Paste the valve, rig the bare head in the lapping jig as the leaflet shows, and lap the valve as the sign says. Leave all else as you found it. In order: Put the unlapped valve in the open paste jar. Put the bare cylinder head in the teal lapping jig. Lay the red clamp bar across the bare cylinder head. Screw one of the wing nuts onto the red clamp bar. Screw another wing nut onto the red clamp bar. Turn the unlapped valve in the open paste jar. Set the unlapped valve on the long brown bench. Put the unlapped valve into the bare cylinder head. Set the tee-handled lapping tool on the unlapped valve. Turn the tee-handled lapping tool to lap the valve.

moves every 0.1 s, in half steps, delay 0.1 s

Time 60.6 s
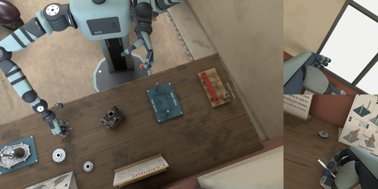C572 R393817303542591502507499400003t516527591i516549591m506537555r492535548e336738377 L488694342437514424423499563081t513510603i518411604m503411605r489410602e552683421

R516502504498500525500t499500500i499502500m500501505r500499504
R507508504499500515500r500500503
R500512502
Rr500500501
R499502502
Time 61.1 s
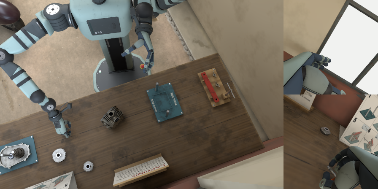C572 R396819303526597502506500400008t515525591i515554591m506537562r492534555e340735372 L488694342437514424423499563081t513510603i518411604m503411605r489410602e552683421

hold
Rt500503500i500497500
Rt500505500i500495500
hold
Ri501495500
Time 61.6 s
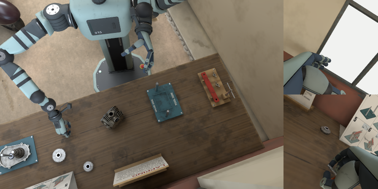C572 R396819303526597502506500400003t514528591i515551592m506537562r492534555e340735372 L488694342437514424423499563081t513510603i518411604m503411605r489410602e552683421

Ri501495500
Rt500502500i501495500
Rt500503500i500495500
Rt500504500
Rt500504500
